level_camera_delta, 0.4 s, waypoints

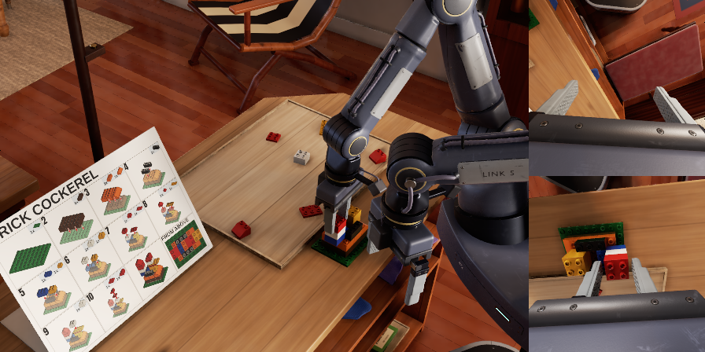R 161 984 1047, 0 100 0, -61 0 -79, 42. L 215 816 750, 0 100 0, 38 0 -92, 110. Base. Camera 1084, 1 64 77, 100 -1 0

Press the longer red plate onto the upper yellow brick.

R495473514500506500503 L500500500500500500500 B500500500
